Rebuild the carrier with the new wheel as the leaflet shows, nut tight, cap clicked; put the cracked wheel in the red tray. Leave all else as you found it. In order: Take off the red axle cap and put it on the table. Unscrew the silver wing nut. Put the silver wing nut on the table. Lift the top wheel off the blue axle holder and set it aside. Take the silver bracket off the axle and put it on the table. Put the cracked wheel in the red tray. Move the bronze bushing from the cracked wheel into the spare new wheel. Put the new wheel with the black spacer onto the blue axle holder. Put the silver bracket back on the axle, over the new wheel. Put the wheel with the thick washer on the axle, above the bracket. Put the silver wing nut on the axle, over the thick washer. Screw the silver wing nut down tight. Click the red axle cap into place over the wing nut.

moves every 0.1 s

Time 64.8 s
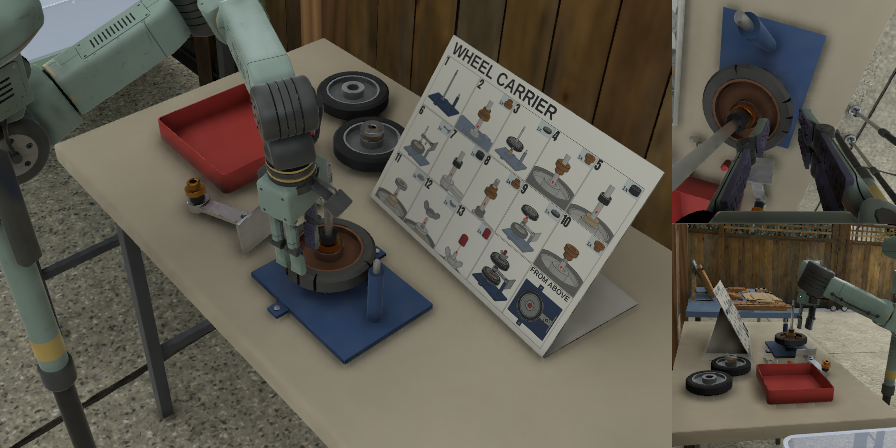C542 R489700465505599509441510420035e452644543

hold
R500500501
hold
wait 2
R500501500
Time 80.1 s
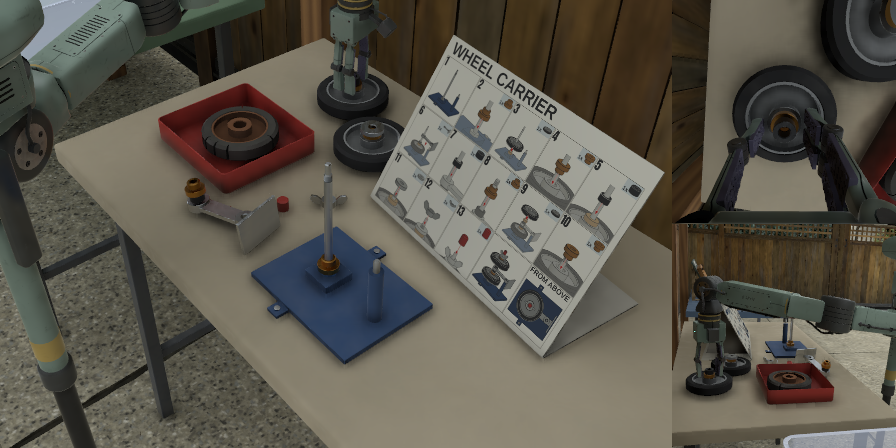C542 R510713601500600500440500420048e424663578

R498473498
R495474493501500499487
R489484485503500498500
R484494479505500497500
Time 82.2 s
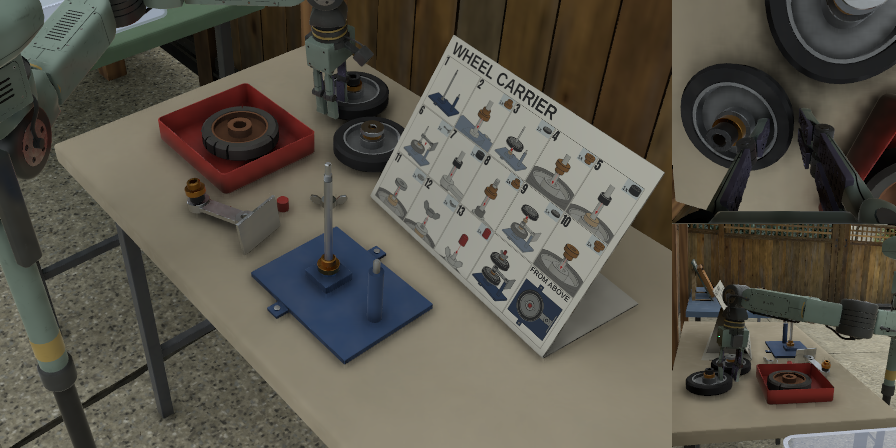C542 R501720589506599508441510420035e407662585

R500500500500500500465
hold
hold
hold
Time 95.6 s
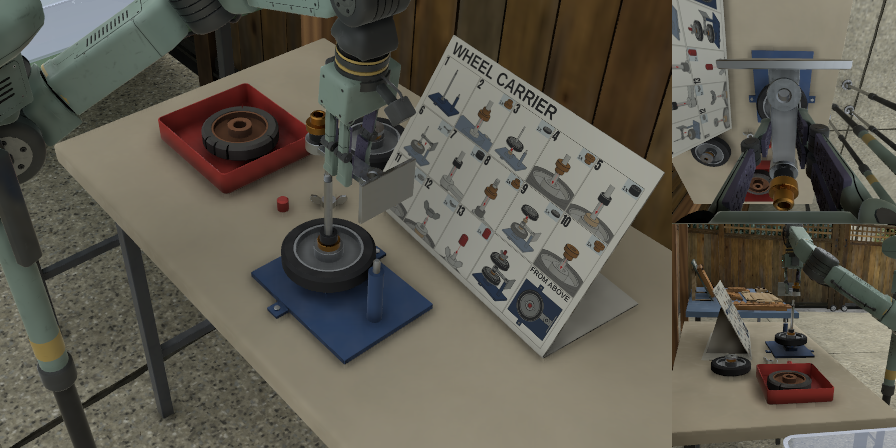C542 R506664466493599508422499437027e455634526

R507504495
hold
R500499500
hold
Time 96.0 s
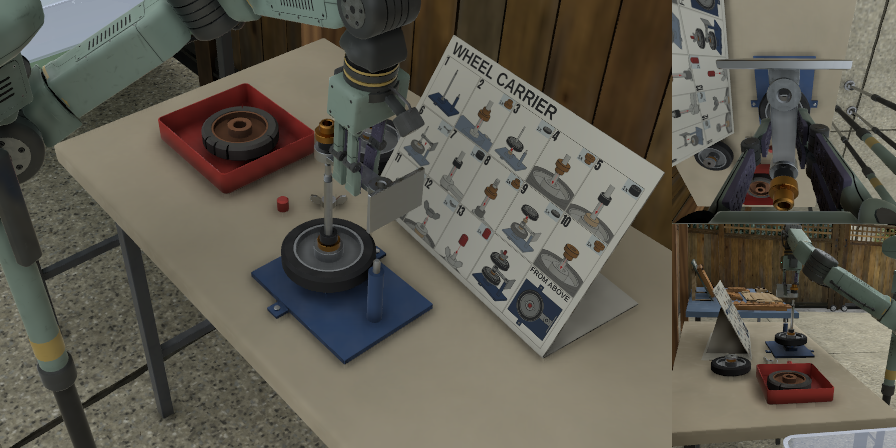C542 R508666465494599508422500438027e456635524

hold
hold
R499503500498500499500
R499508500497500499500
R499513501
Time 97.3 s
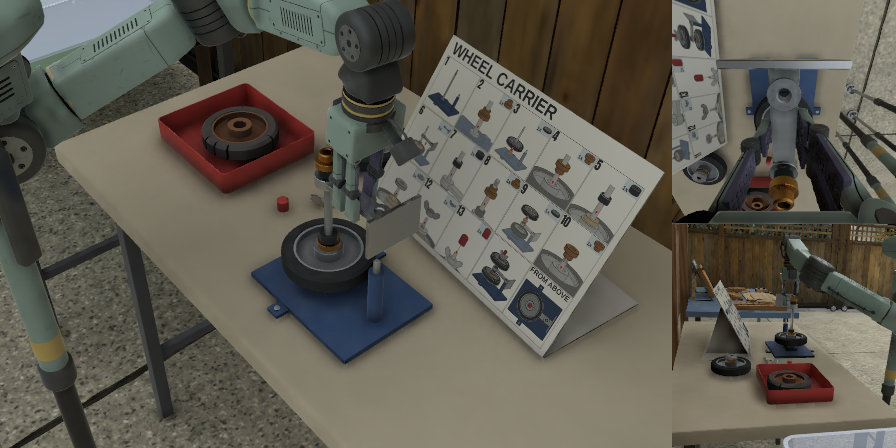C542 R508677465494600506422499438027e457640529

hold
R500499500
R500505500
R500512500500500499500
R500518500
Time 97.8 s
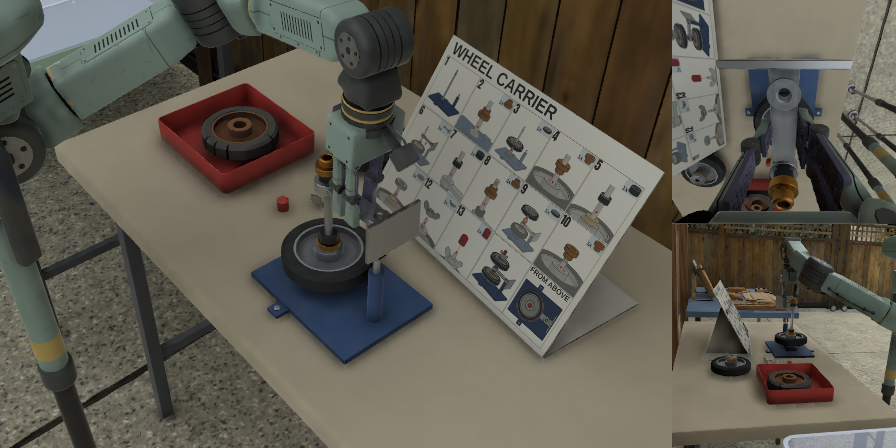C542 R508680465495600506422500438027e457641530

R499522499
R499523500
R500523500
R500522500
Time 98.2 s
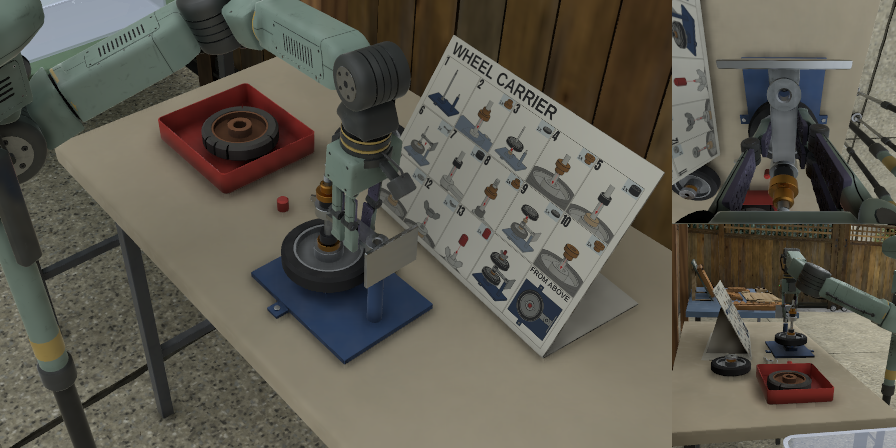C542 R508692465495600506422500438027e458646533

R500521500500500499500
R500516500
R499509499
R500503499
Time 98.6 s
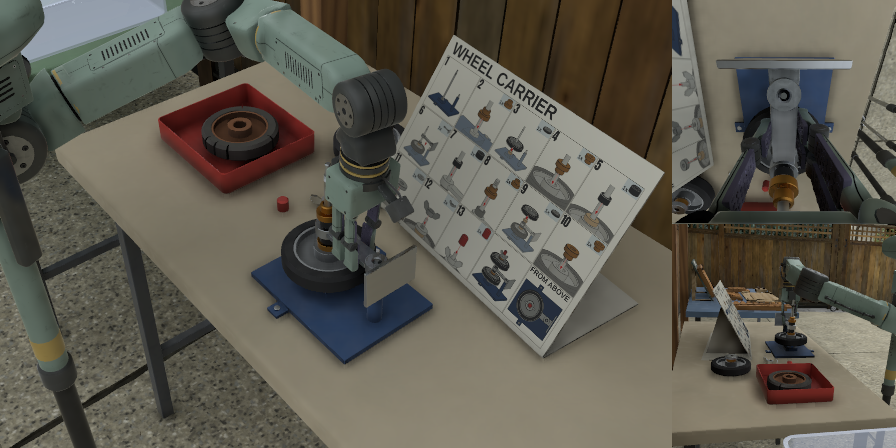C542 R508700465496600506422501438027e459649534

R500500500
R500499500
hold
R500501500499500499515
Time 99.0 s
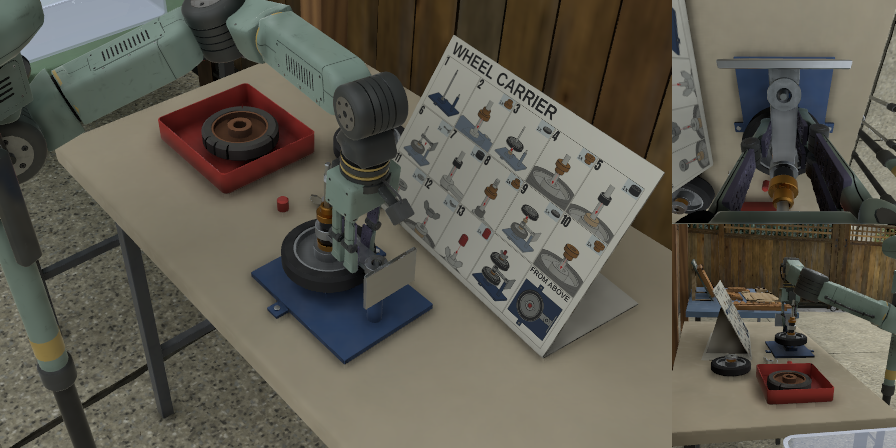C542 R508700465495600507422501438027e459649534

hold
hold
hold
hold
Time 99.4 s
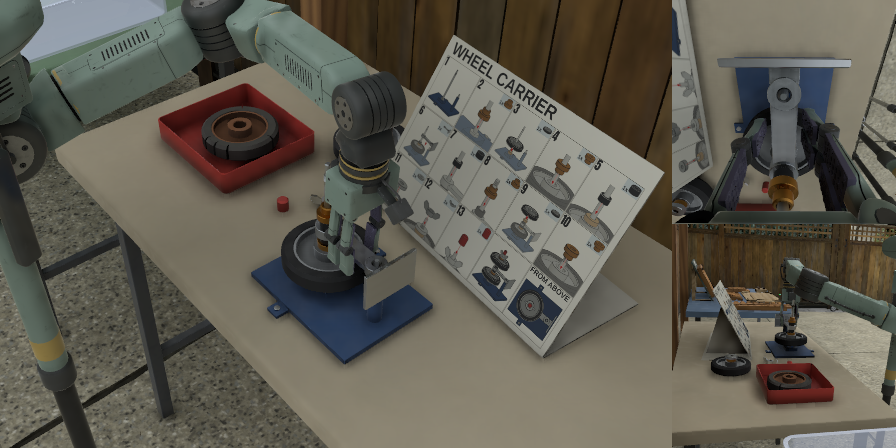C542 R508700465496600506422501438042e459650534

hold
R500499500
R500492500
R500481500
R500466501
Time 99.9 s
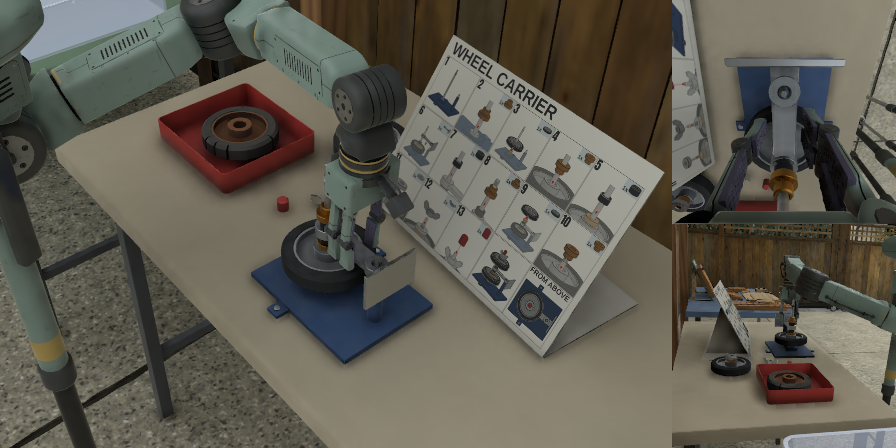C542 R508697465496600506422501438042e458648534

R500454503500499500511
R500449507
R501449511500498500500
R502453521500497500500
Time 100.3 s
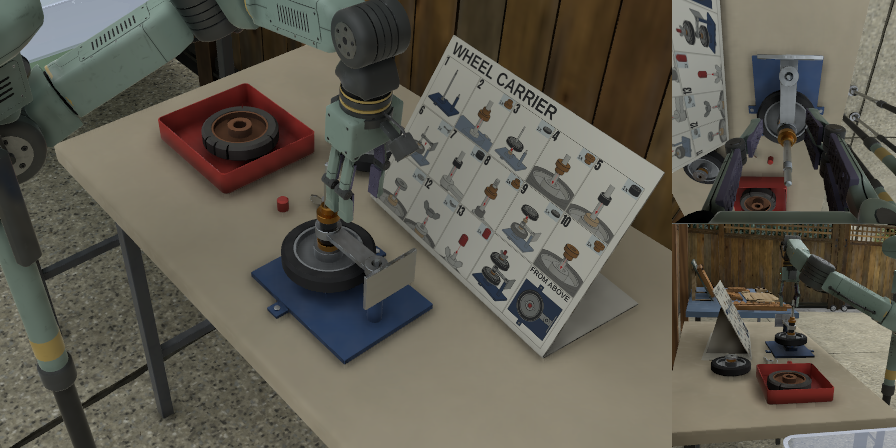C542 R508675468496600505423501436053e455638531

R503461531500495500500
R504476542499493500500
R505492551499492500500
R505503554500492499500e486507531
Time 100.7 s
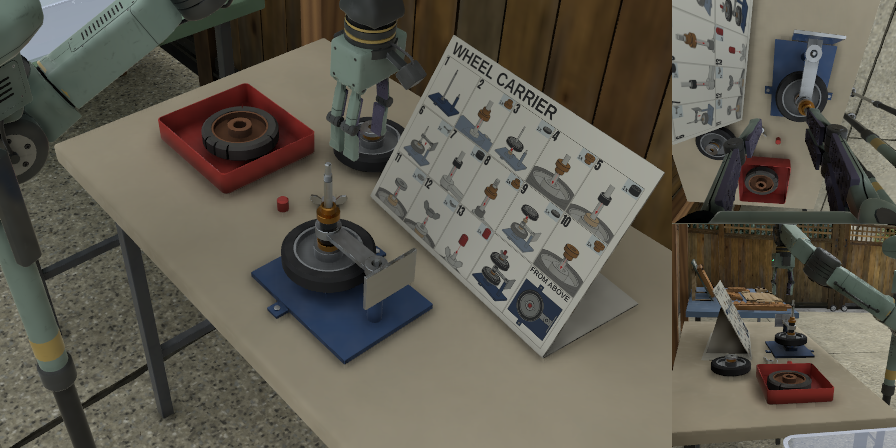C542 R510664485496600504429500429053e449634539

R505507554500492499500
R505510553500491500500
R505511554499491499500
R505512552499492499500
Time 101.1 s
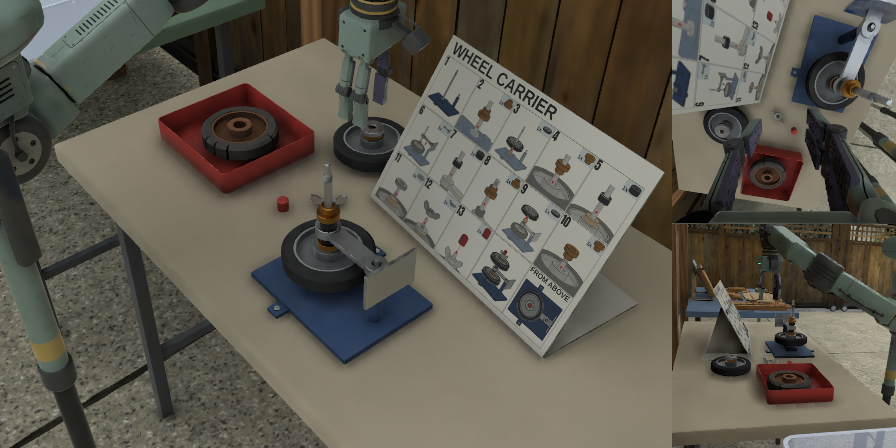C542 R512667509497600502439500421053e442638552

R505512553500492499500
R505512552500492499500
R505512553500491499500
R505513554500491499500
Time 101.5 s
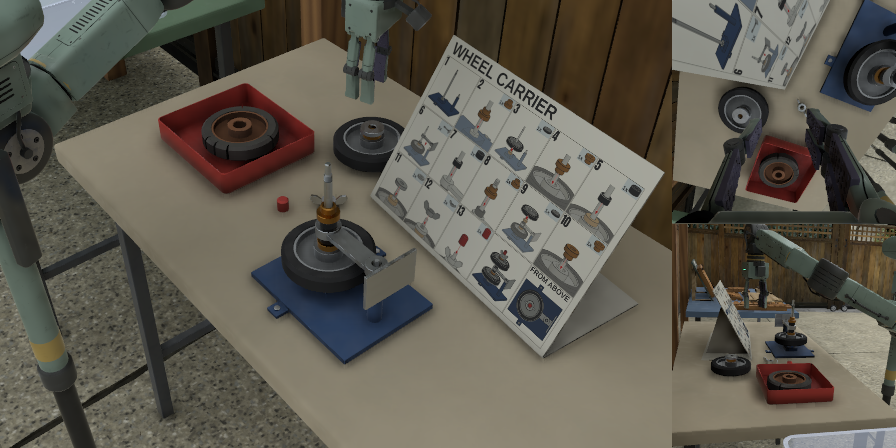C542 R515673532498600501450500413053e436642561

R505513553500492499500
R505518551500492499500
R504527546500493499500
R503538532500495499500
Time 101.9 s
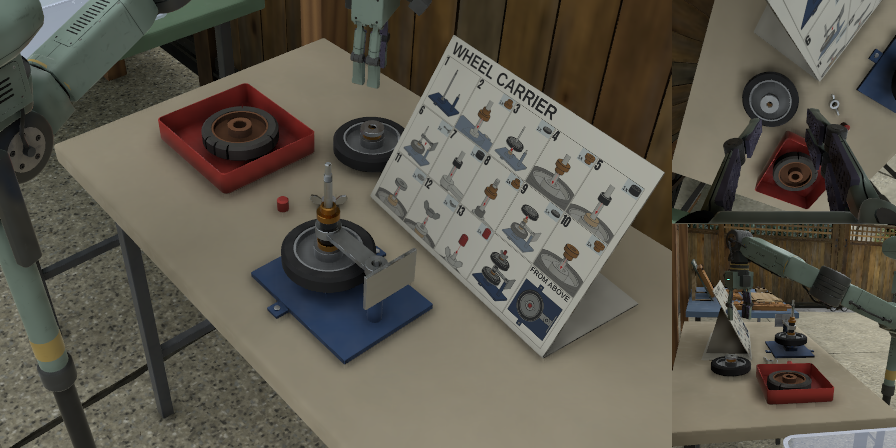C542 R517681554499600500461499408053e432647567

R502546519500497499500
R501551510
R501550504
R501537501
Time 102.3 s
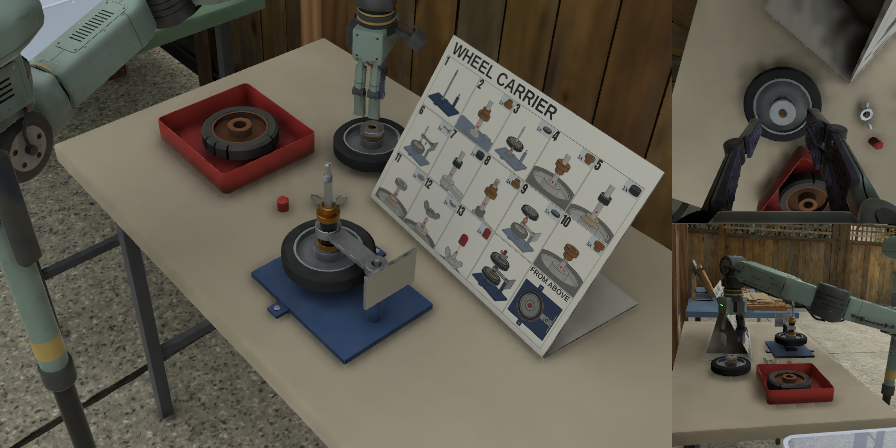C542 R518702560500600500463500407053e430657573

R500524501
R500510500
R500503500500499500500
hold
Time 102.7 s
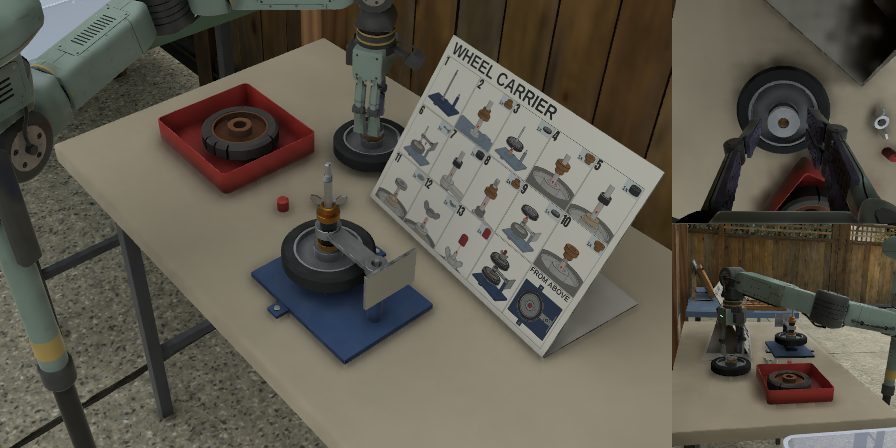C542 R518709560500600500463500407053e430660574

hold
R500505500
R500511500
R500517500
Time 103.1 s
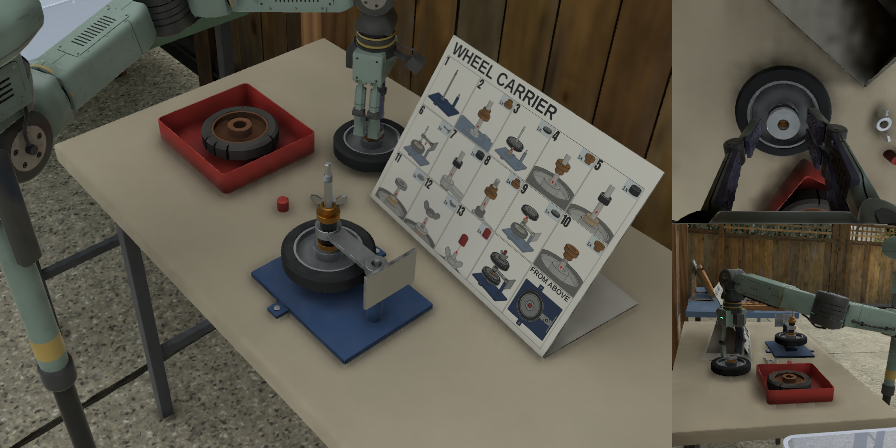C542 R518711560500600500464500407053e429661574

R500520500
R500517500
R500512500
R500507501
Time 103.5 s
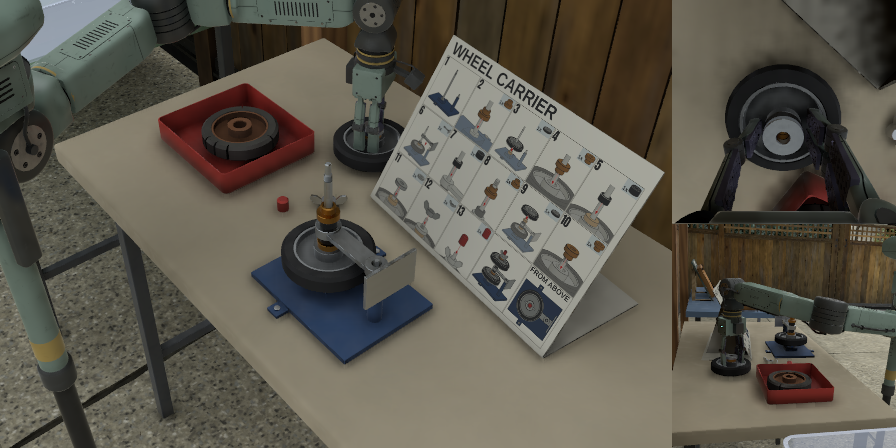C542 R518719560500600500464500407053e429665575

hold
hold
R500499500500500500460
R500499500500500500460
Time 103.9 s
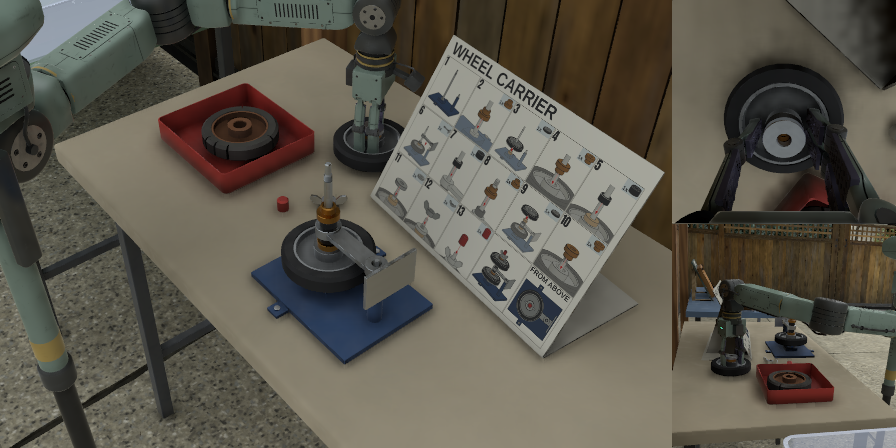C542 R518719560500600500464500407051e429665575

R500500500500500500460
R500500500500500500460
R500500500500500500460
R500500500500500500490
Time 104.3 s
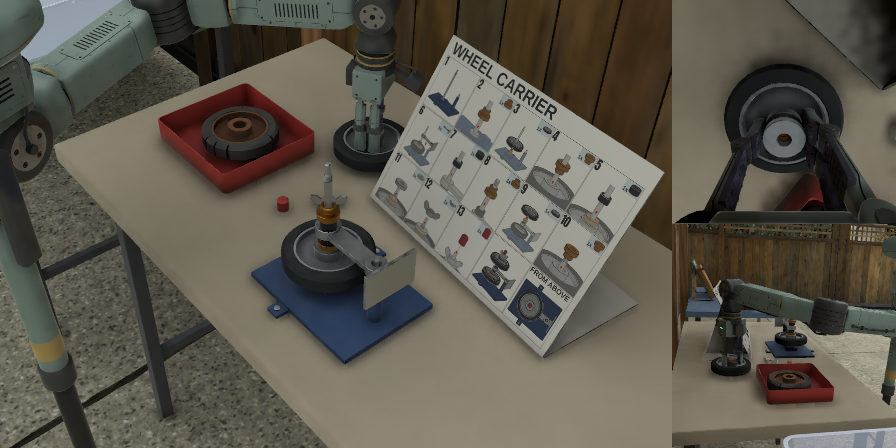C542 R518719560500600500464500407042e429665575

R500500500500500500490
R500500500500500500490
hold
hold
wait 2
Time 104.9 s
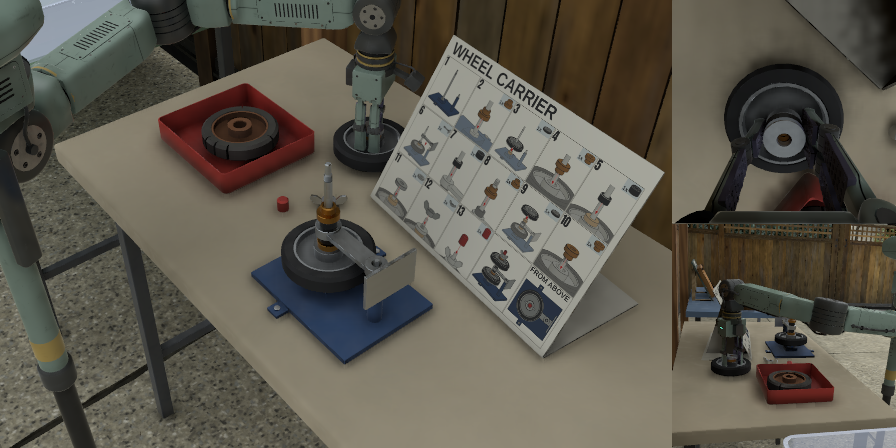C542 R518719560500600500464500407042e429665575

R500492500
R500482500
R500464499
R499450498
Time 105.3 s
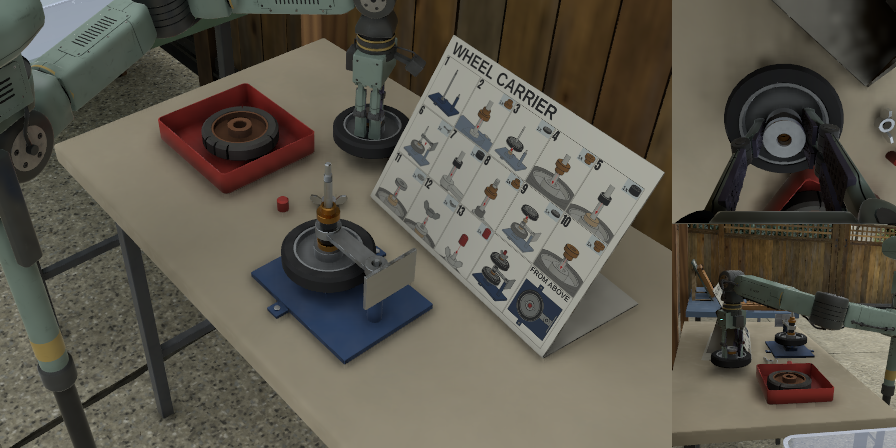C542 R518709560500600500464500407042e429661574

R499444498
R499445498
R499445498
R498445497
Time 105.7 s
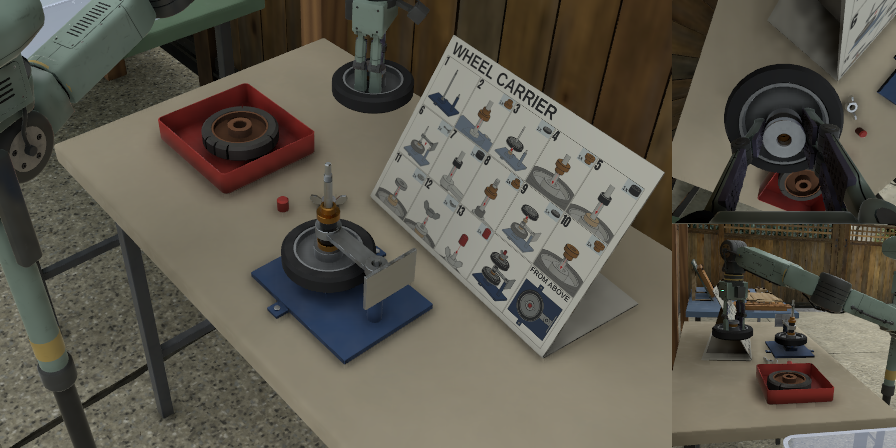C542 R517685560500600499464499407042e431650570

R495447491
R490451484
R483466472
R479480462e489491503
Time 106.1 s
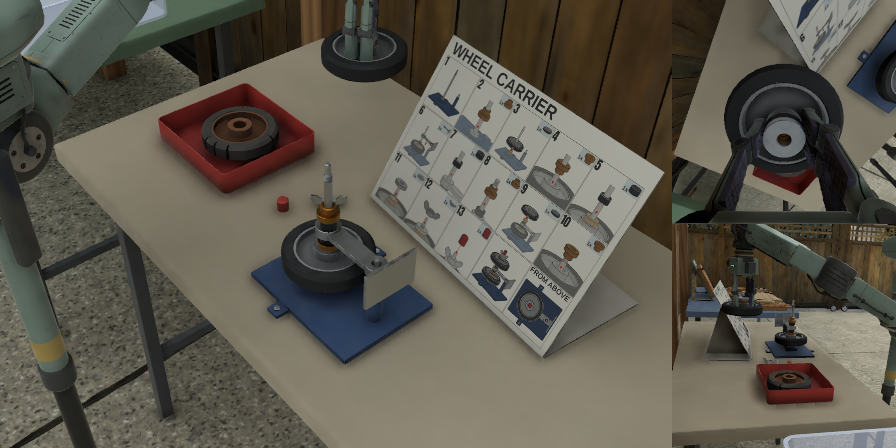C542 R512667550500600500464500407042e430640565

R477486455
R478488453
R480489451
R483488449
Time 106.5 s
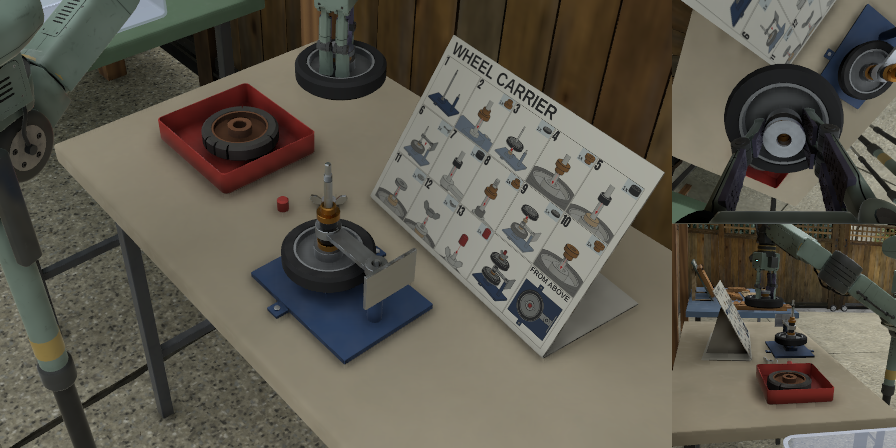C542 R502663529500600500464500407042e427636566

R486488449
R488488448
R491489448
R494490446
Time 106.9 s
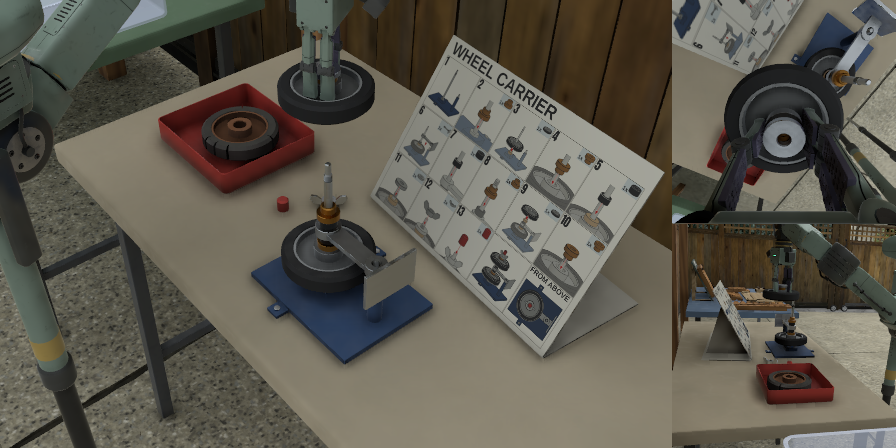C542 R497658506500600500464500407042e430631559

R498493447
R500497447e525501475
R502499453e527509477
R503500459e522505477
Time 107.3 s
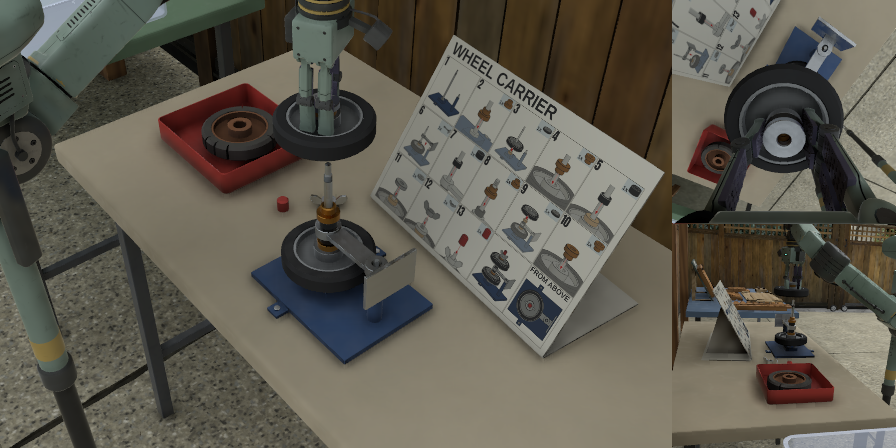C542 R497658484500600500464500407042e440630548

R503501471
R503503481
R502502491
hold
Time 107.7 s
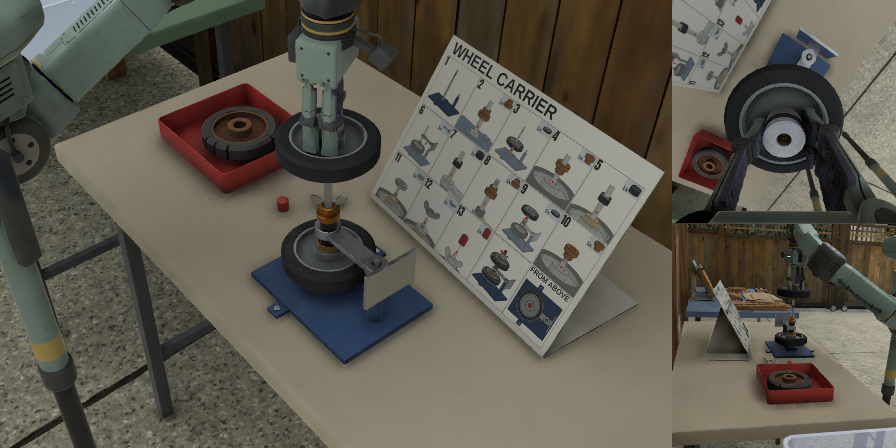C542 R498659477500600500464500407042e445630542

hold
hold
R500505500
R500512500
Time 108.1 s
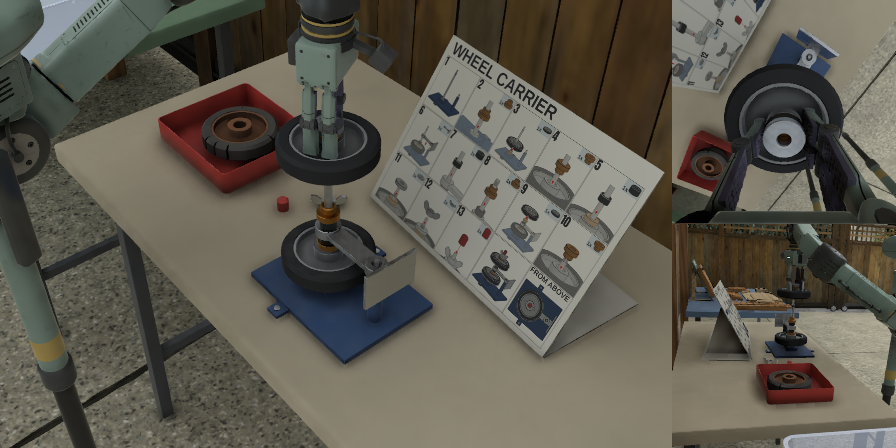C542 R498661477500600500464500407042e445631542

R499518501
R499521501
R500522500
R500520500
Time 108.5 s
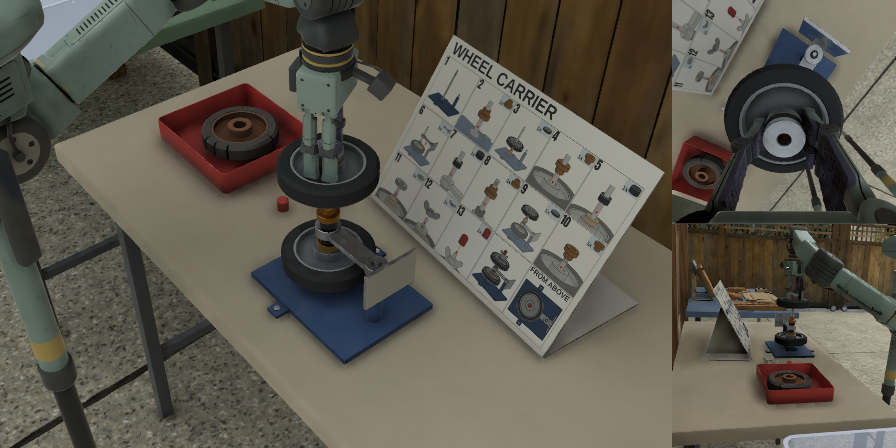C542 R498671477500600500464500407042e445635546

R500515500
R500511500
R500510500
R499511500
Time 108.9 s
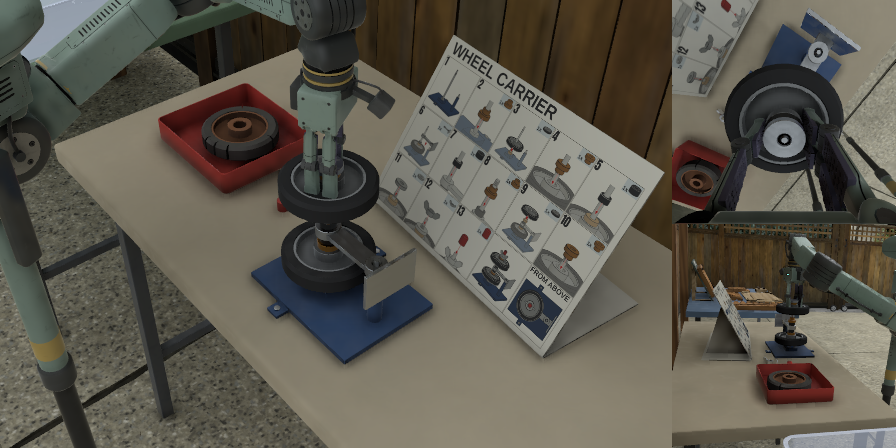C542 R498677477500600500464500407042e446637547

R499512500
R500512500
R500510500
R500507500
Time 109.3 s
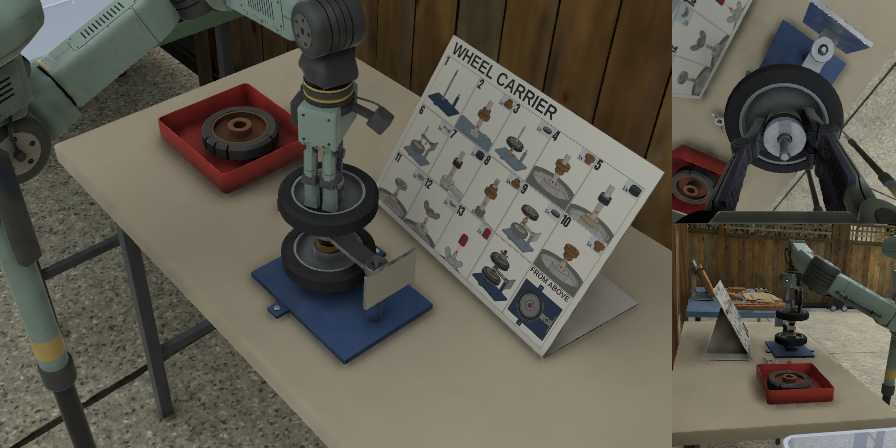C542 R498683477500600500464500407042e446640549

R500503500
hold
hold
R500501500500500500511
hold
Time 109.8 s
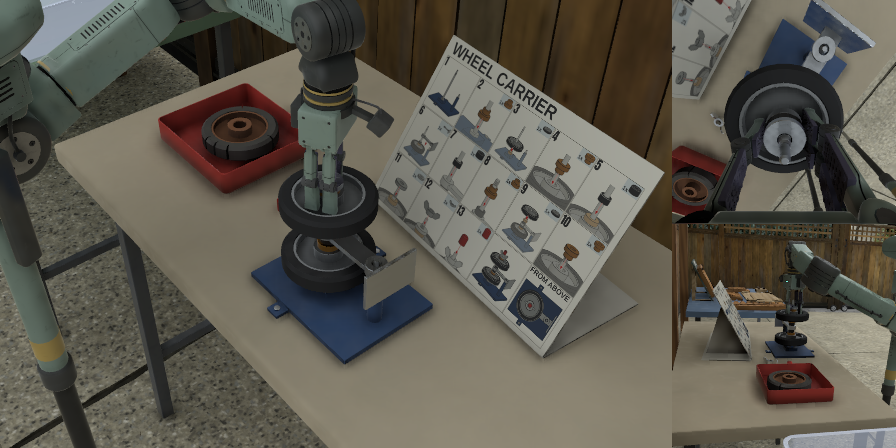C542 R498684477500600500464499407044e446640549

hold
hold
R500496500
R500489500
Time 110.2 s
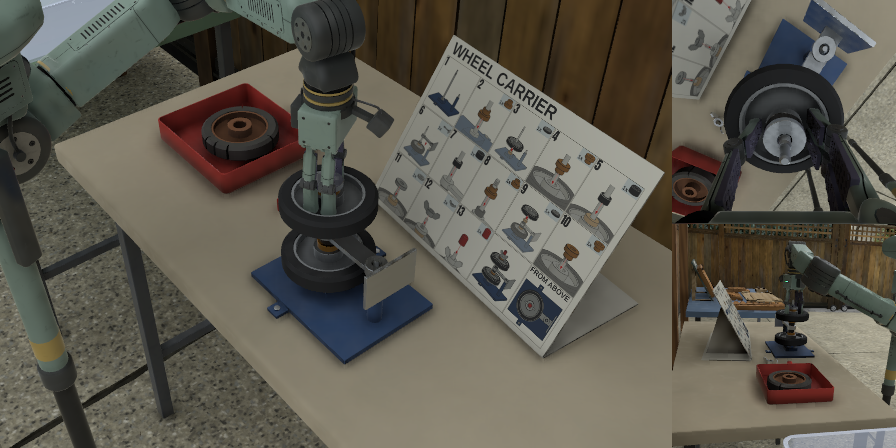C542 R498683477500600500464500407053e446640549

R499477500
R499464500
R500461505500499500485
R500468512500498500500
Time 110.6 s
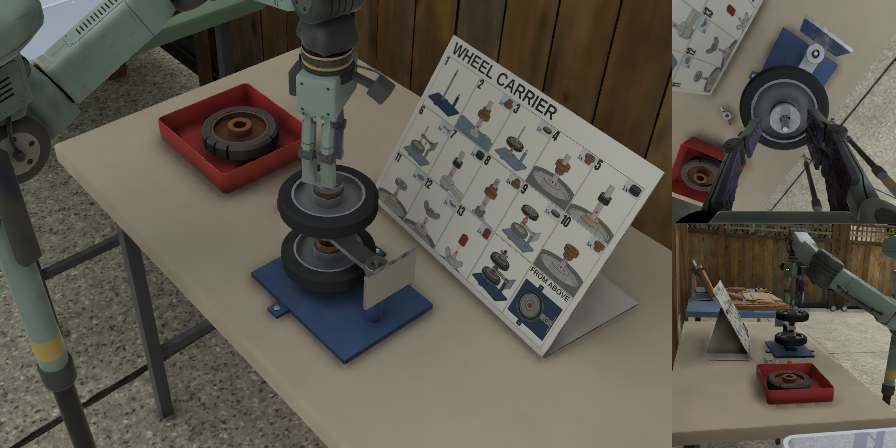C542 R498669478500600499464499407053e445634546

R500479519500496500500
R500489523500495500500
R499499529501493500500
R499508538501491500500
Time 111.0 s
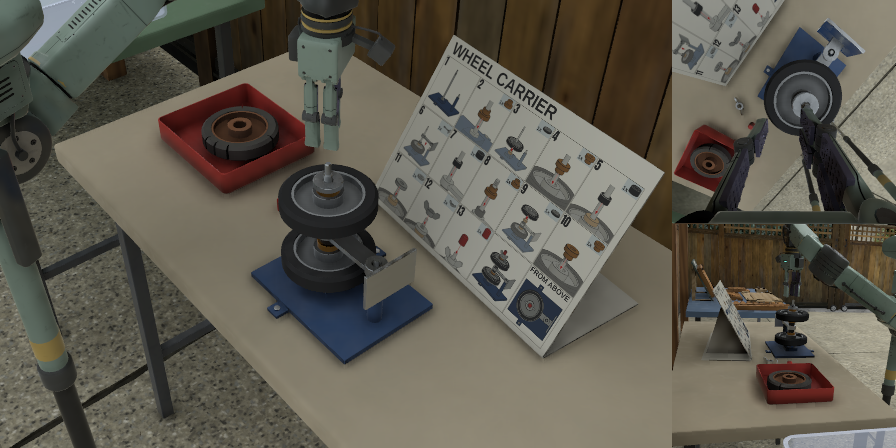C542 R498664488500600500472500404038e440632551

R500516544500491500500e483513528
R500525542500491500500
R500533538500491500500
R500539531500493501500
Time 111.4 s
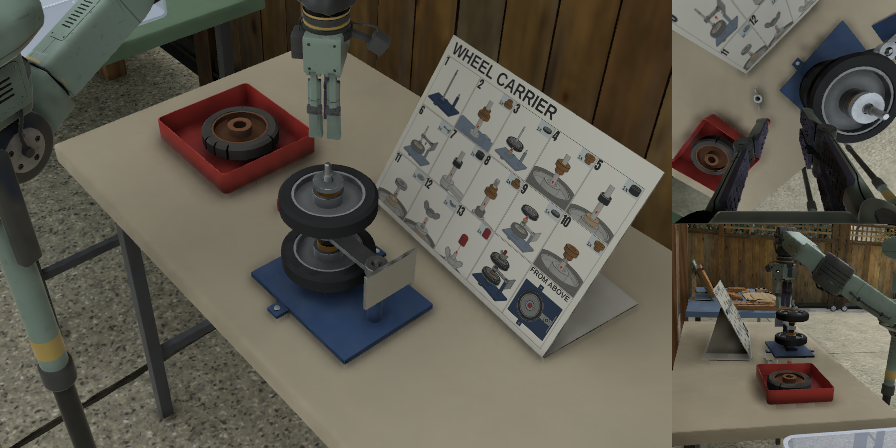C542 R498674506501600499485499401038e432639563

R500544526500495501500
R500546519500496500500
R500548517501496500500
R500547515501496500500
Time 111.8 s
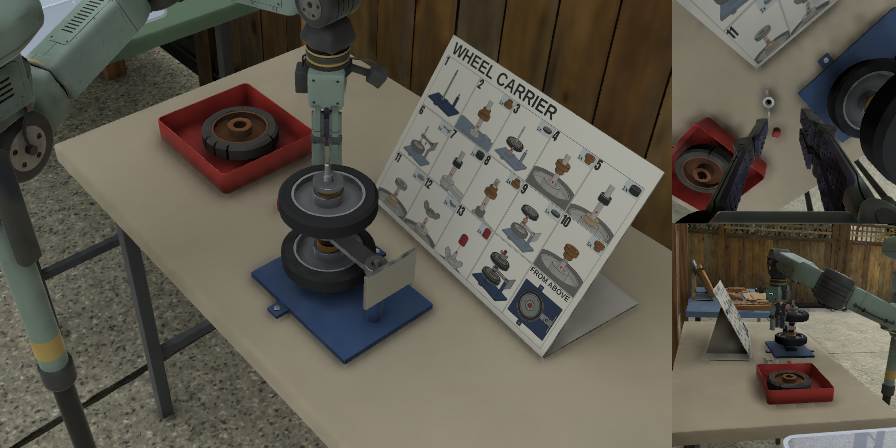C542 R498695516500600500492500400038e428648571

R500546514500497499500
R499546514500497499500
R499538512500497500500
R500527508
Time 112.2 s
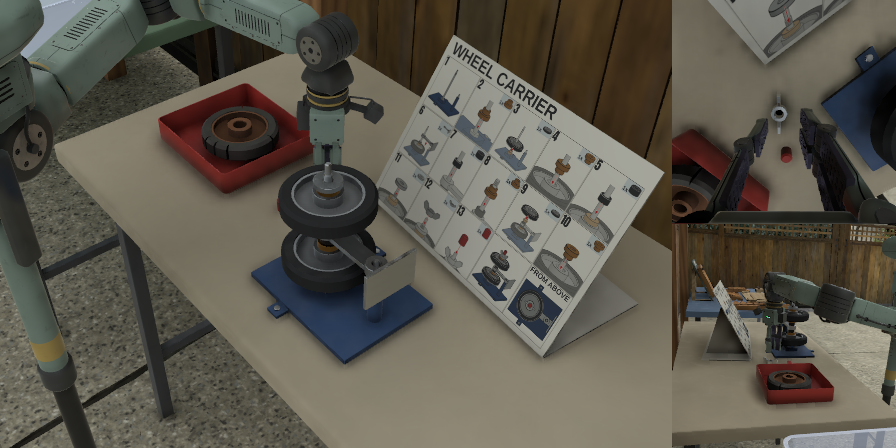C542 R498714522500600500497500400038e426657576

R500514505
R500505502
hold
hold
hold
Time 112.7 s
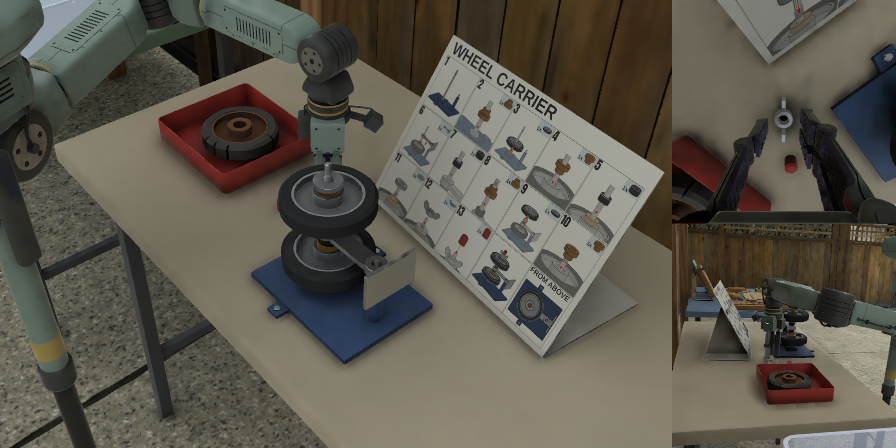C542 R498718523500600500498500400038e425659576

hold
R500506500
R500513500e501510502
R499516500
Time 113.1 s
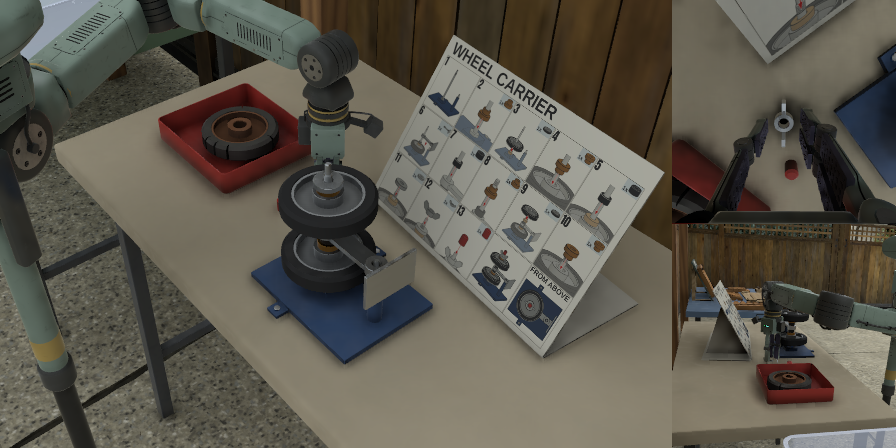C542 R498722523500600500498500400038e426660577

R499515500
R500509500
hold
R500500500
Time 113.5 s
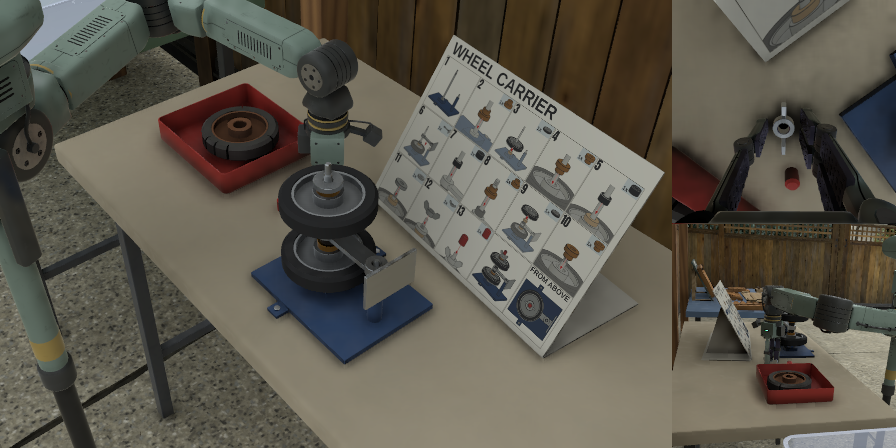C542 R498725523500600500497500400038e426663577

R500500500500500500462
hold
hold
hold
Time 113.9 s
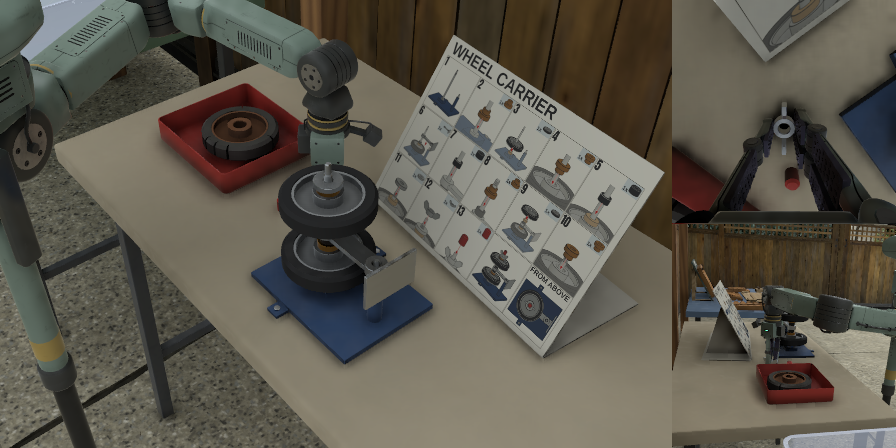C542 R498725523500600500497500400023e426663577

hold
hold
hold
hold
